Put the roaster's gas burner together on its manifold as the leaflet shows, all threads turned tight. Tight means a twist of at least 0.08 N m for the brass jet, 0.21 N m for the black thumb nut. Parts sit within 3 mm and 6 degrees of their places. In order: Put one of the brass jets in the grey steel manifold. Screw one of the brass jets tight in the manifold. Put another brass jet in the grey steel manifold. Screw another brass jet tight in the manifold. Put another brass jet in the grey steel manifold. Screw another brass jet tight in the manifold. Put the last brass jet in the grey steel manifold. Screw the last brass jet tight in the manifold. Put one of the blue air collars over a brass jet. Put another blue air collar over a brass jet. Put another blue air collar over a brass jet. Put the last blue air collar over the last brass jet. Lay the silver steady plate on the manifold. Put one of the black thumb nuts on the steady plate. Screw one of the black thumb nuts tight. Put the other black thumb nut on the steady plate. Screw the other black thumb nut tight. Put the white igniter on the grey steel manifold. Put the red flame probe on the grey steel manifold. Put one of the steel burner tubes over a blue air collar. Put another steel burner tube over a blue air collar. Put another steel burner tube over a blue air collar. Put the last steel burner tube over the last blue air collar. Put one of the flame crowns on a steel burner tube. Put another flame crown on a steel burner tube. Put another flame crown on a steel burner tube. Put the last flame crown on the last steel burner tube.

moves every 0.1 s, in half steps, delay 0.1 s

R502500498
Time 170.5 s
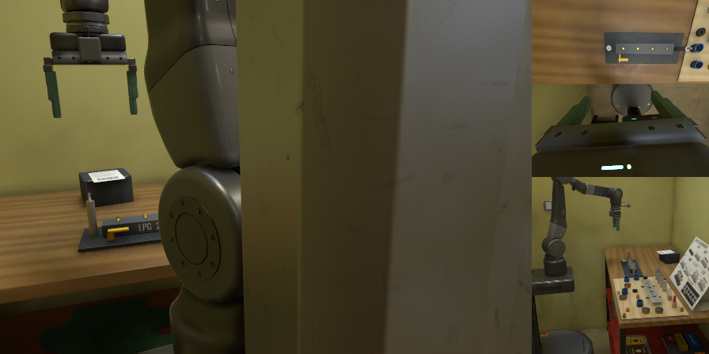C514 R427518425500600500592500539110e478429354

B500497498
B502489494
R502498500 B504478487
B505467481
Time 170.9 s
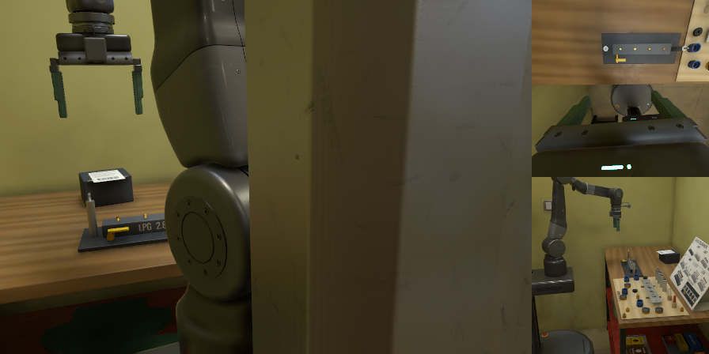C514 R431518427500600500593500538110e480429355

B506458475
B507450471
B507443467
B508438464
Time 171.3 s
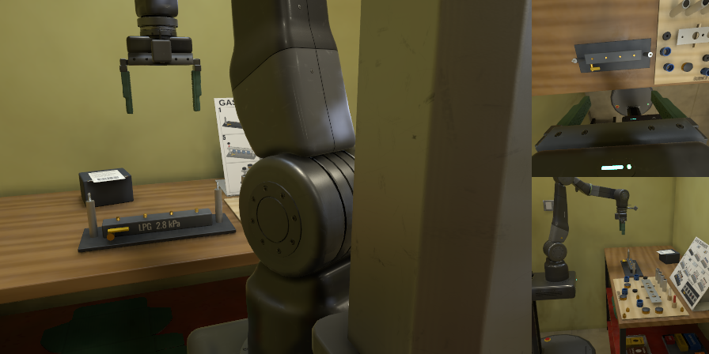C514 R461518445500600500596500529110e505429369

B508436462
B508435462
B508436462
B508438463
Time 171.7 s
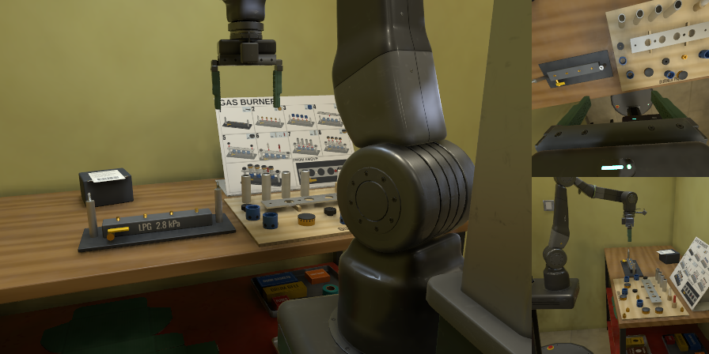C514 R501518462500600500598500518110e535429382

B507443466
B507450471
B506458475
B505467480
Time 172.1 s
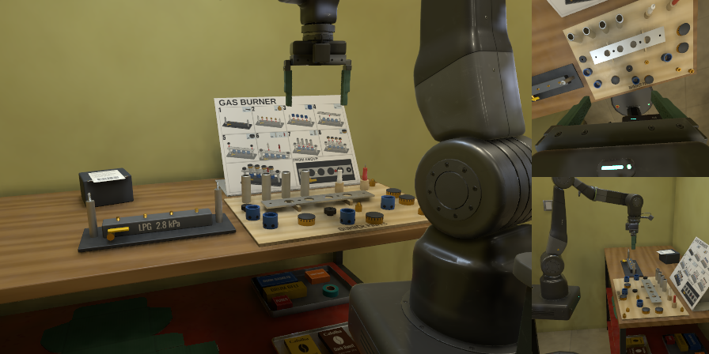C514 R531518472500600500600500509110e555429388

B503477486
B502488493
hold
hold
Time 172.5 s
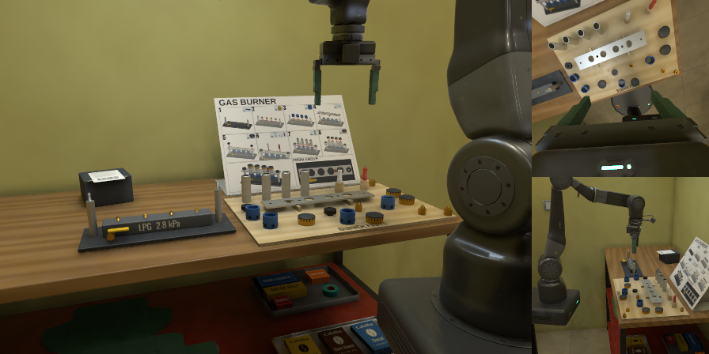C514 R543518476500600500600500506110e567429391

hold
hold
hold
E508499
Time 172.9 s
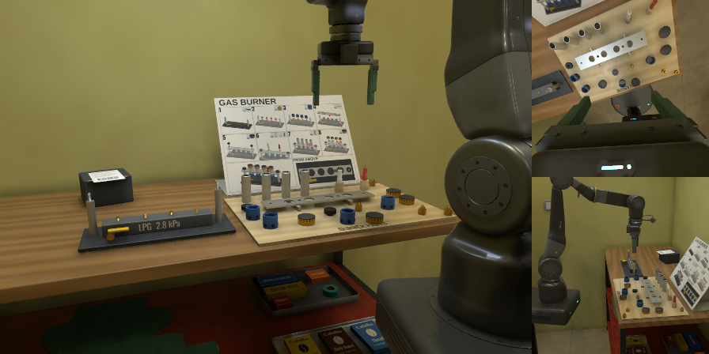C514 R543518475500600500600500506110e567429391

E531494
E564488
E596483
E617479
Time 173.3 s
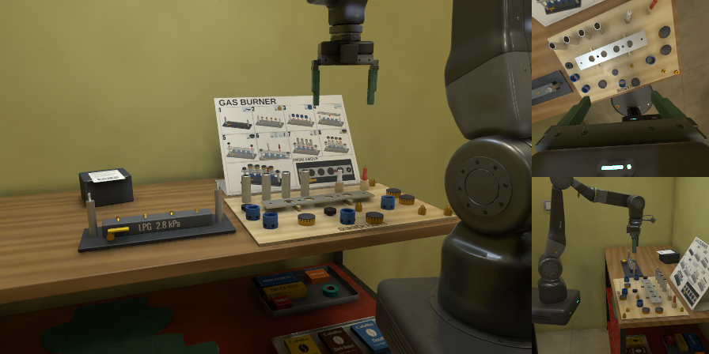C514 R543518475500600500600500506110e567429391

E623478
E612480
E585485
hold
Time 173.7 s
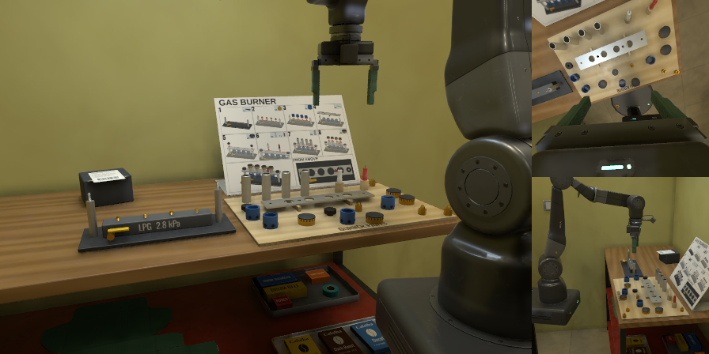C514 R543518475500600500600500506110e567429391

hold
hold
hold
hold
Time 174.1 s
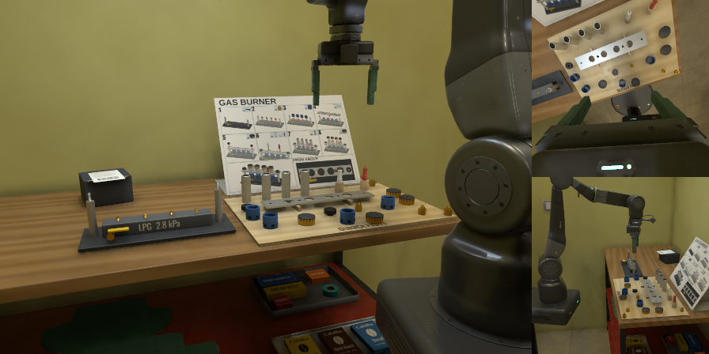C514 R543518475500600500600500506110e567429391

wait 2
R506518502500492500492
R512538503500484500476
R517558506500476500500
R521572508500468500460
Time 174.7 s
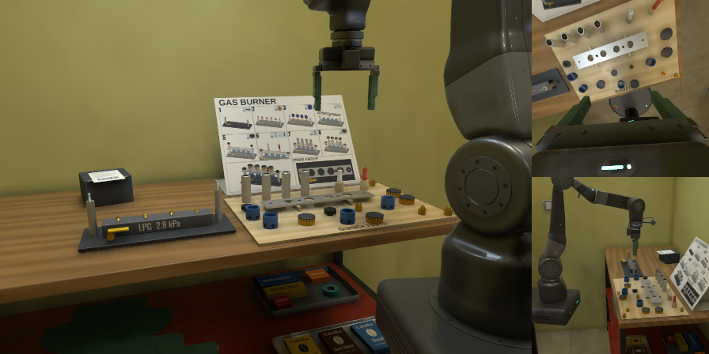C514 R544523476500600500599500512110e566430393

R524582511502464501478
R524584511502464501482
R524584511500464500500
R524584511500464500487
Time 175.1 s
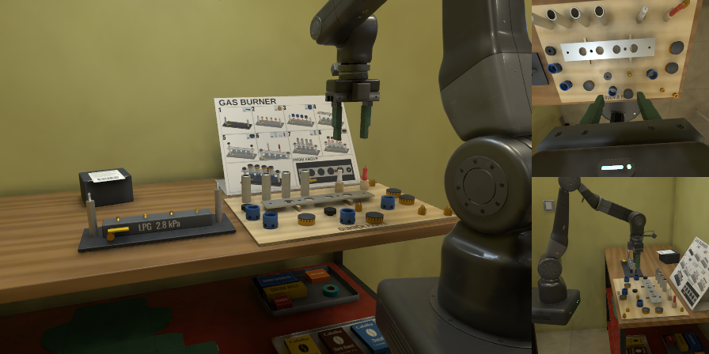C514 R549540478500600500593500537052e564432402

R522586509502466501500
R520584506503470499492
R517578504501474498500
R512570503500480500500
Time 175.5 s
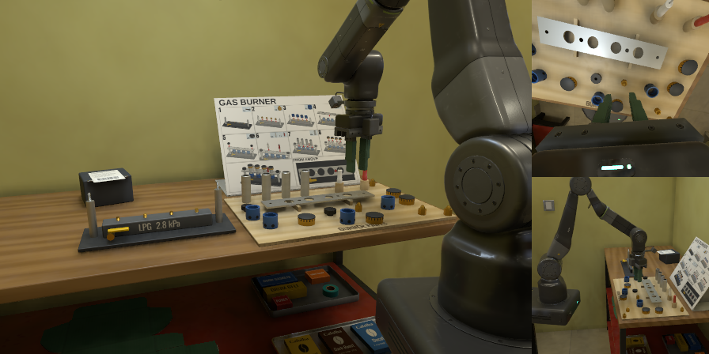C514 R553559481500600500580500560031e561437414

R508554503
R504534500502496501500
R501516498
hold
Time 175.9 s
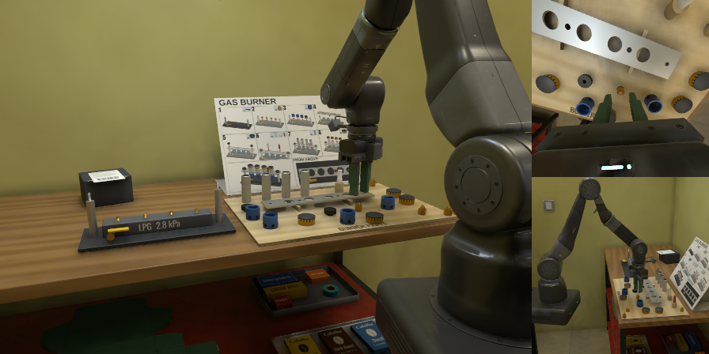C514 R555572481499600500574500567031e559442423

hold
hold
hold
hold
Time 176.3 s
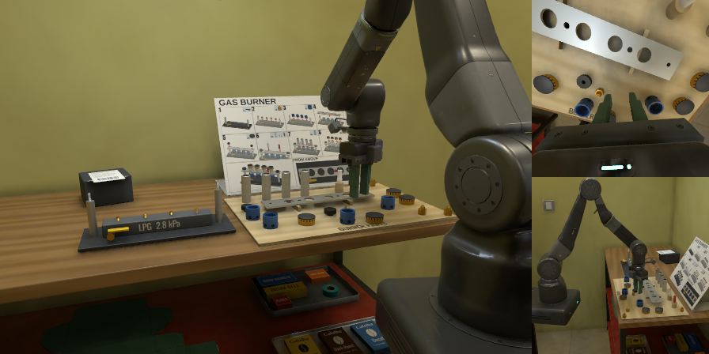C514 R555572481499600500574500567031e559442423

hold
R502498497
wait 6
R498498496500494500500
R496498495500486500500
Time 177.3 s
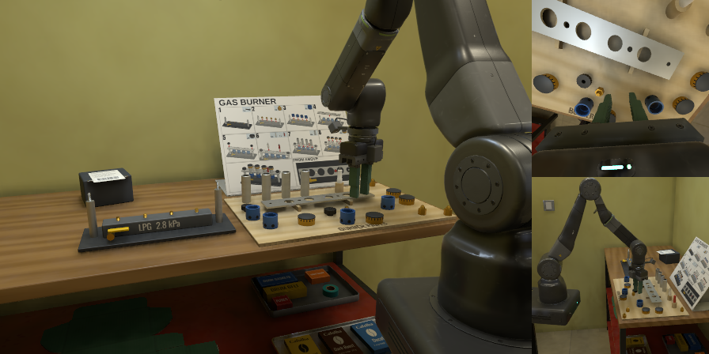C514 R555572481499600500574500567031e559442423

R496498495500484500500
R496498495500482500500
R496500495500480500500
R497500493500478500500
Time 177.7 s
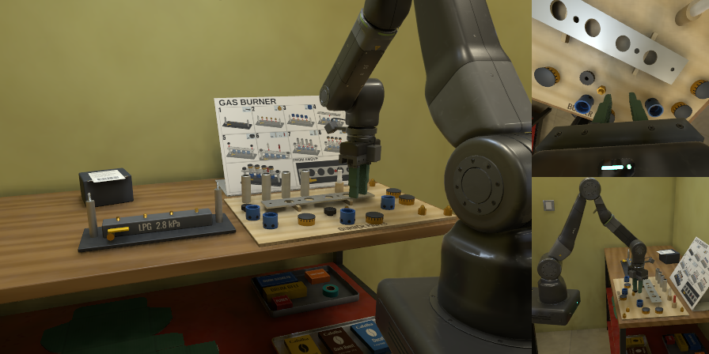C514 R554572480500600500565500576031e558441422

R495498492500478500500
R494498494502478501500
R494498494502478501500
R494498494500476500500
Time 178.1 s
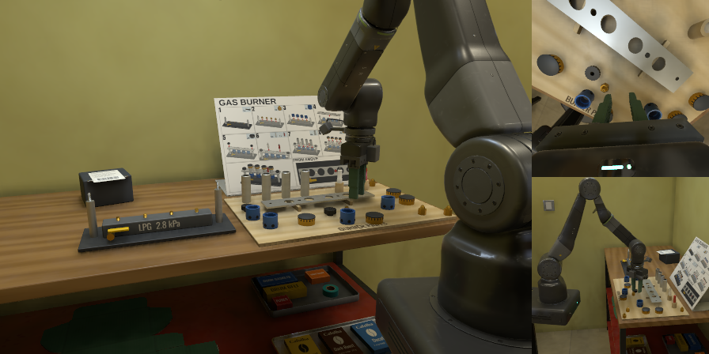C514 R553572479499600500552500586031e558441422

R494498494500476500500
R494500494500478500500
R495498492500478500500
R495498492500476500500
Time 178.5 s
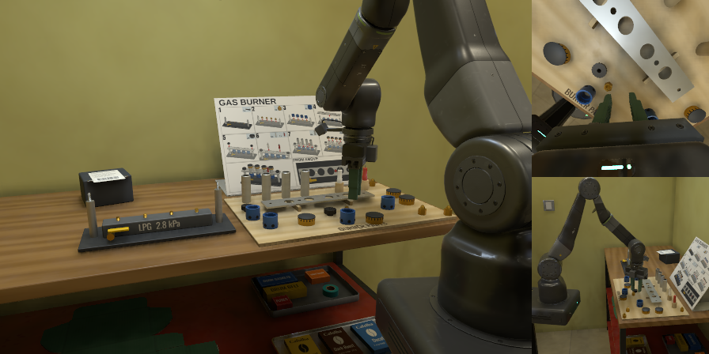C514 R552572478499600500536500593031e557441421

R495498492500476500500
R495500492500478500500
R494500494500478500500
R494498494500478500500
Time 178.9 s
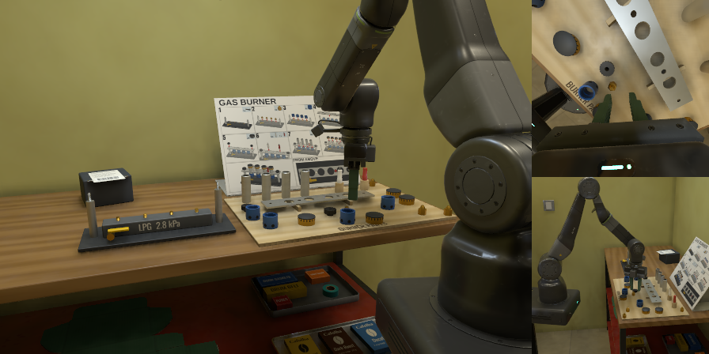C514 R550572477500600500519500598031e557441420

R497498493500478500500
R497500493500476500500
R494500494500476500500
R494498494500478500500
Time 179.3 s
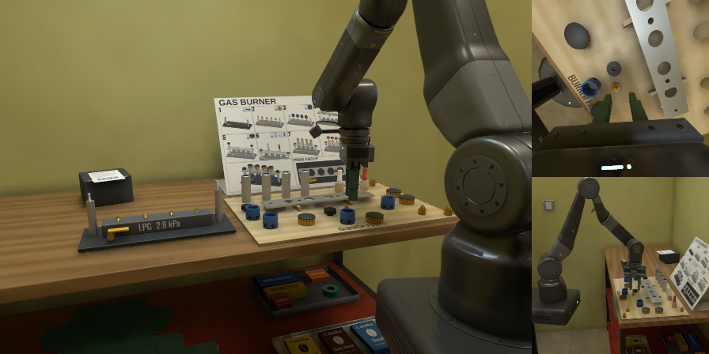C514 R549572476500600500499500600031e556441420

R495498492502478501500
R495498492502478501500
R494498494500480500500
R496500495500480500500
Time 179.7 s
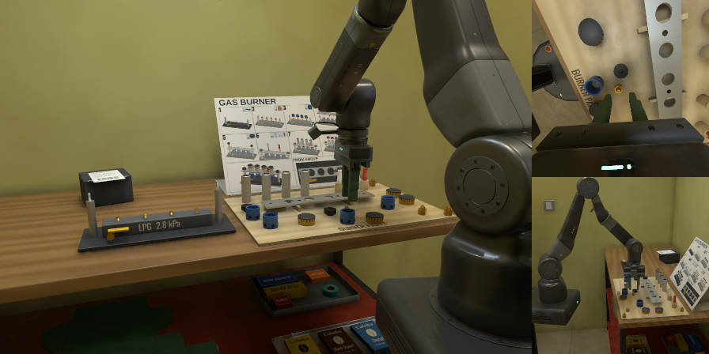C514 R548572475500600500484500599031e556440419

R498500496500484500500
R498498496500486500500
R498498496500486500500
R498500496500488500500
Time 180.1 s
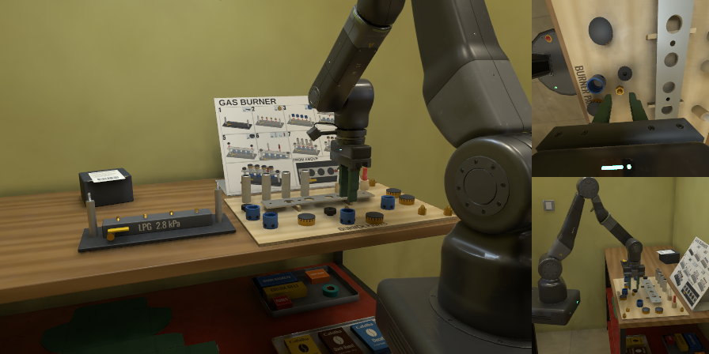C514 R547572474500600500471500596031e555440419

hold
hold
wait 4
R501518498
R502536497
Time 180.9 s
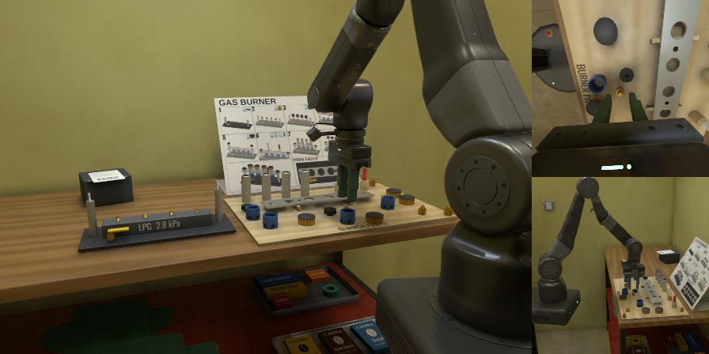C514 R547572474500600500466500594031e555440419

R501540498500502500500
R501532498
R501518498
hold
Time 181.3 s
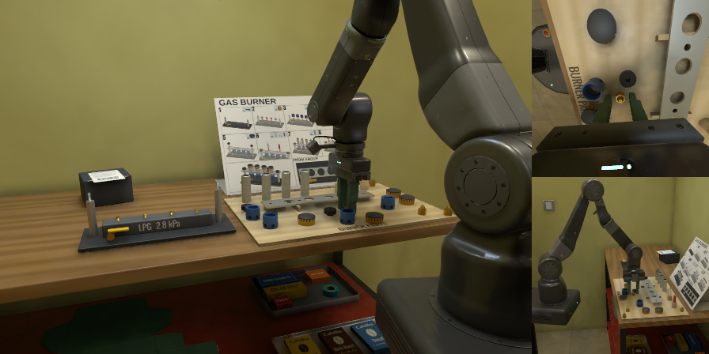C514 R547581474500600500467500594031e552444425

hold
R501498498501500498478
R501498498
hold
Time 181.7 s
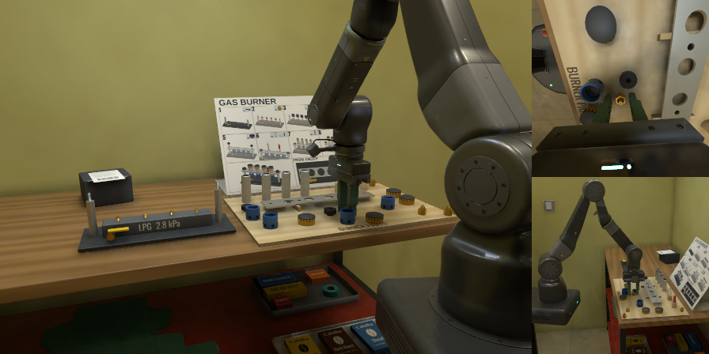C514 R547581474501600500467500594031e552444425

hold
hold
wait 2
R501498498502500501504
hold
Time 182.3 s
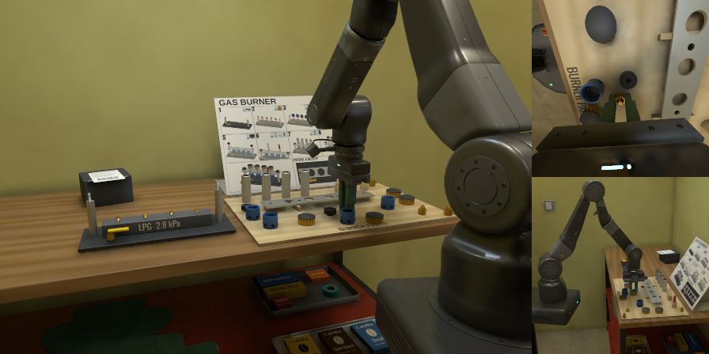C514 R547581474501600500467500594015e552444424

hold
hold
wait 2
R501482498
R497464498499500502500
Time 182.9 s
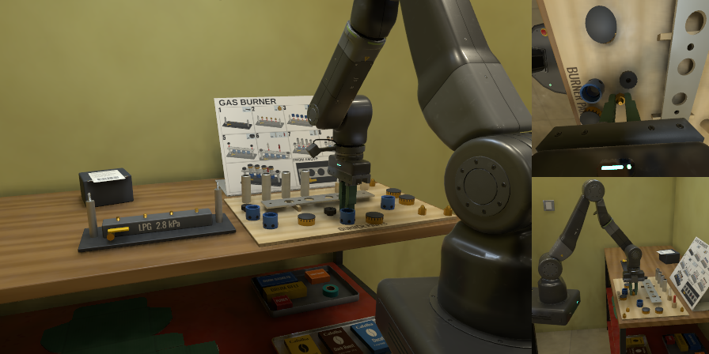C514 R547581474500600500467500594015e552444424

R484458492499494502500
R467464489500488500500
R442466480500482500500
R420466473500476500500
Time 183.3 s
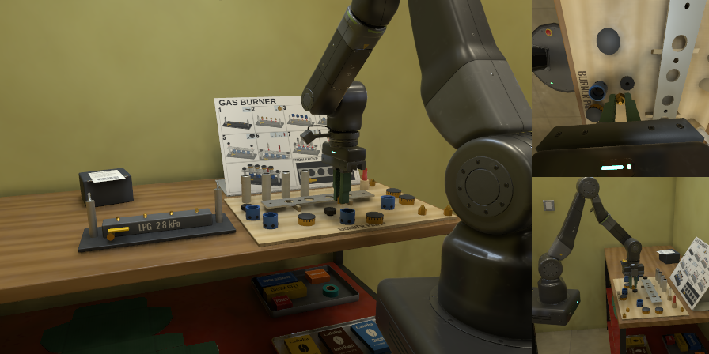C514 R541572472500600500461500592015e553440418

R406468469500472500500
R402470468500470500500
R400472467499468502500
R399472469499468502500
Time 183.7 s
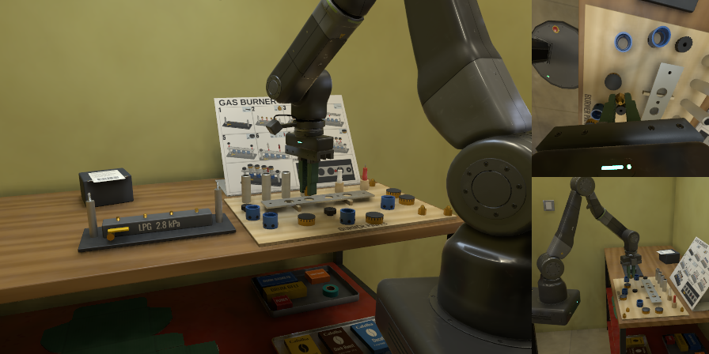C514 R520566466501600501442500582015e547438410

R401474470499468502500
R401474470499470502500
R400476472499470502500
R400478472500468500500
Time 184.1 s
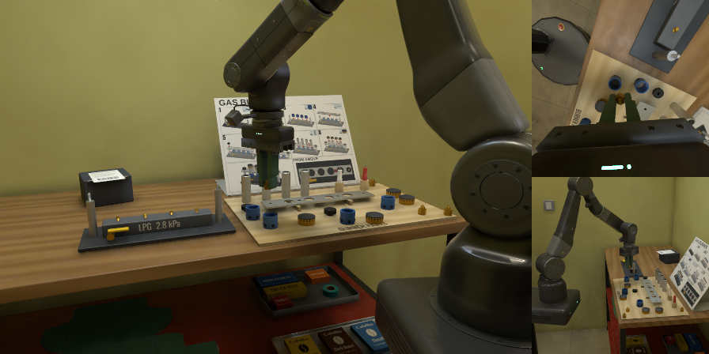C514 R498560459500600500424500565015e540439404

R398480473500468500500
R397482475499470502500
R396484477499470502500
R397486480499468502500
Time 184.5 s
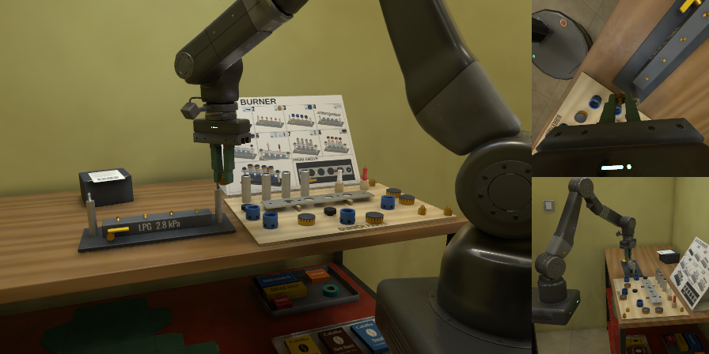C514 R475556454501600500411500545015e530442402

R396490481499468502500
R395494483501470503500
R395496486502470501500
R396498488500470500500
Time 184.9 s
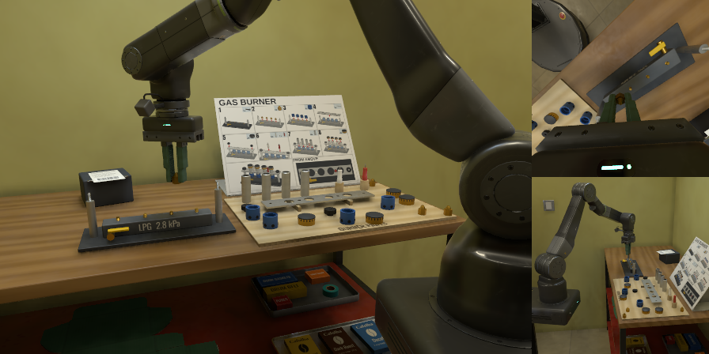C514 R451554450500600500403500523015e518450401

R400504489499470502500
R408512489499472502500
R425522491501478503500
R443530492502484501500
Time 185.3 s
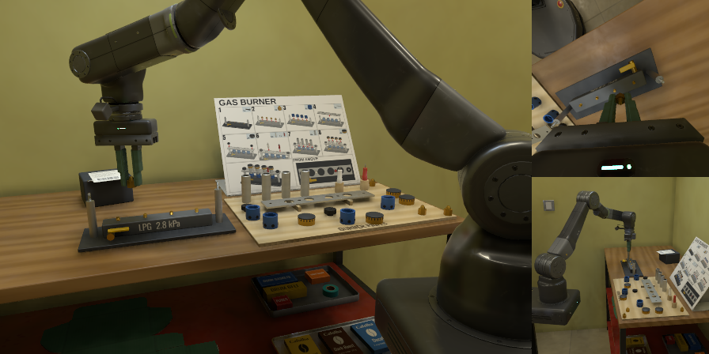C514 R429556448501600500400501501015e503461401

R469530497502490501500
R489528498
R498516499499500502500
R501504498
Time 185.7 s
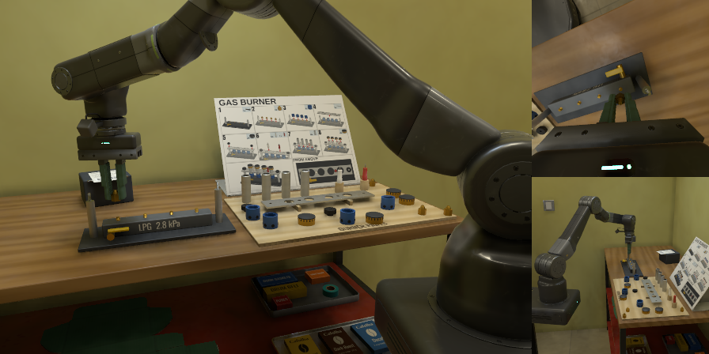C514 R423563447500600500400500495015e497469402

hold
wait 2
R503498499
R504498500
hold
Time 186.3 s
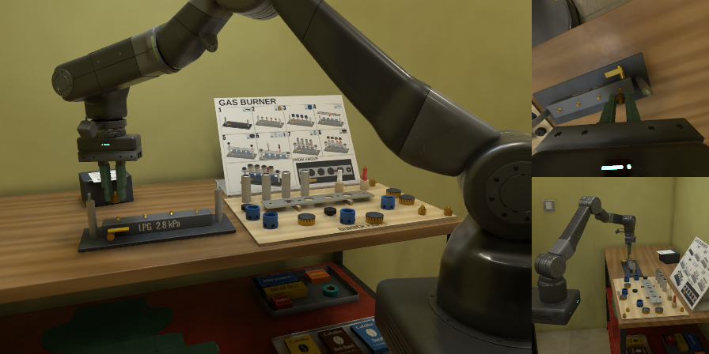C514 R423563447500600500400500495015e497469402

hold
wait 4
R501512498
R501528498
R500534500
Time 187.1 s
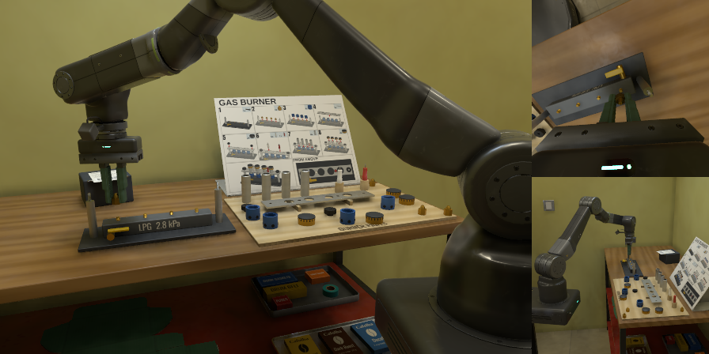C514 R423566447500600500400500495015e496471402

R500530500
R501524498
R501516498
R503506499
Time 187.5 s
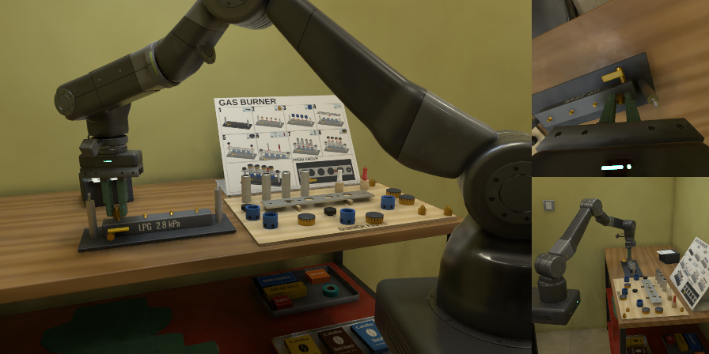C514 R423572447500600500400500495015e494473403

hold
hold
R501500498500544500500
R501500498500590500500
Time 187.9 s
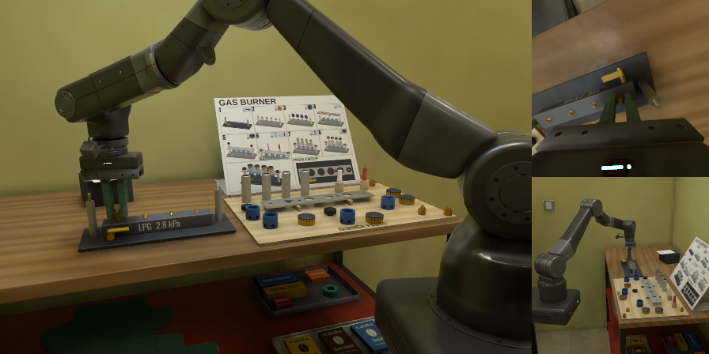C514 R423572447500600500400500509015e494473403

R501500498500604500500
R501500498500606500500
R501500498500606500500
R501500498500606500500
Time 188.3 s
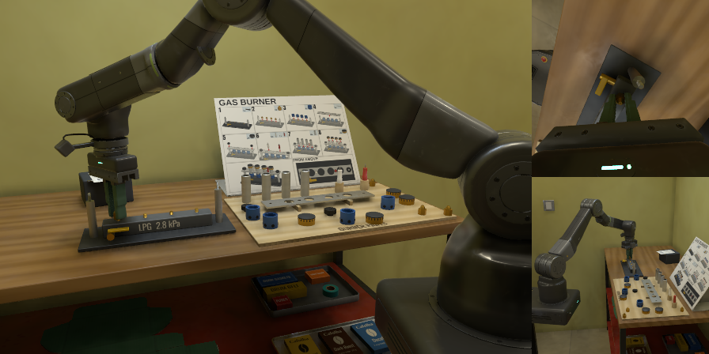C514 R423572447500600500430500571015e494473403

R501500498500606500500
R501500498500606500500
R501500498500606500500
R503500499500606500500
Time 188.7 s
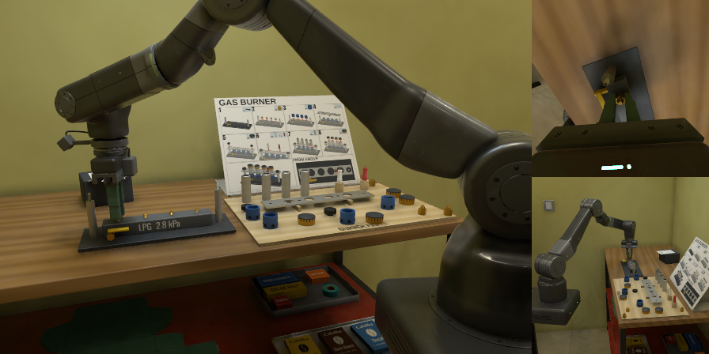C514 R423572447500600500503500600015e494473403

R503500499500606500500
R502500501500606500500
R503500499500606500500
R503500499500606500500
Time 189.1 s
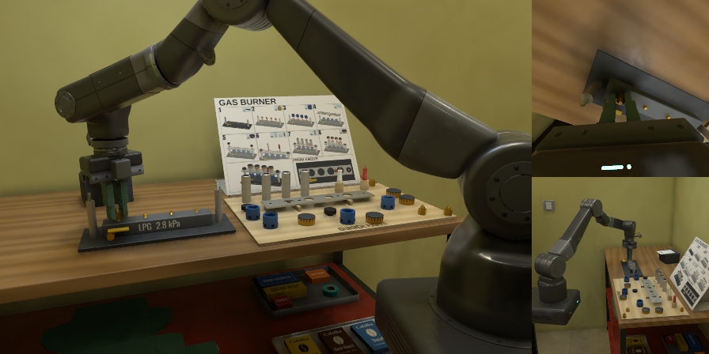C514 R423572447500600500574500567015e494473403

R503500499500606500500
R503500499500606500500
R503500499500606500500
R503500499500606500500
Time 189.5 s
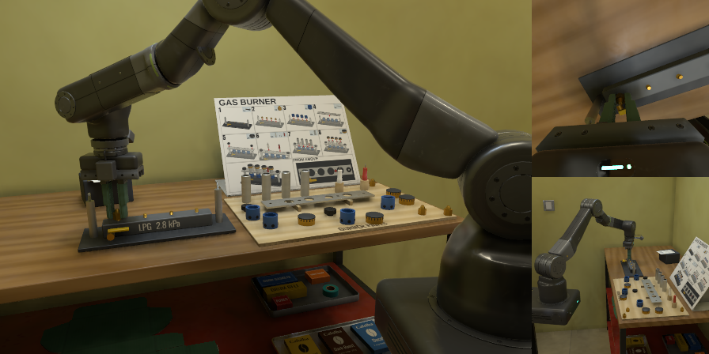C514 R423572447500600500600500492015e494473403

R503500499500606500500
R503500499500606500500
R503500499500606500500
R503500499500606500500
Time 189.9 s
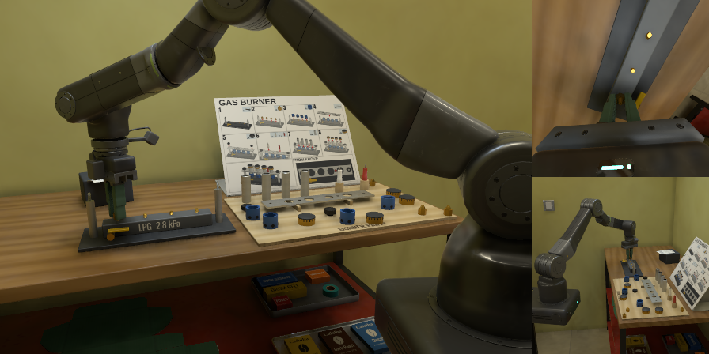C514 R423572447500600500563500423015e494473403

R503500499500606500500
R503500499500600500512
R503500499500562500500
hold
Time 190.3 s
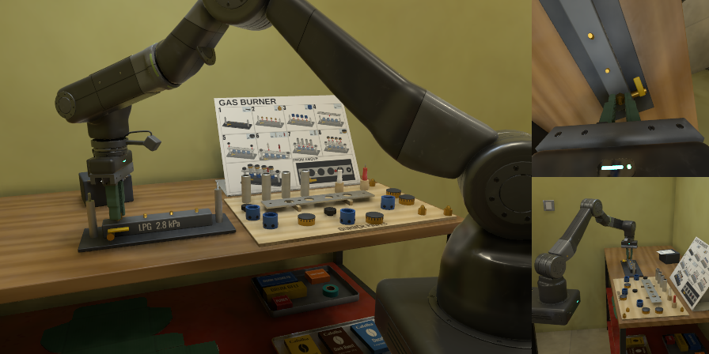C514 R423572447500600500494500400015e494473403

R503500499500502500500
hold
R501496498500500500500
R501496498500492500500
R501498498500456500500
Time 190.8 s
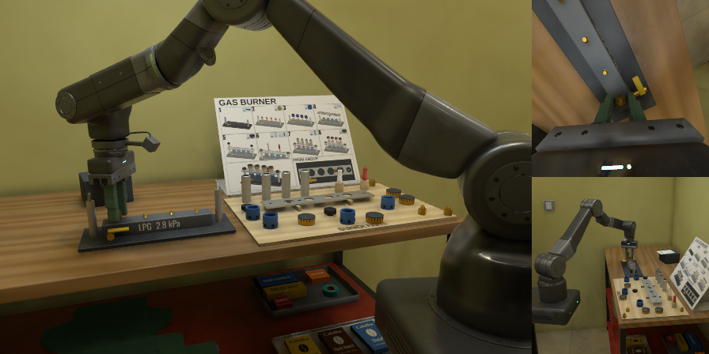C514 R423573447500600500490500400027e494473403

R501498498500416500500
R501498498500398500500
R503498499500394500500
R503498499500394500500
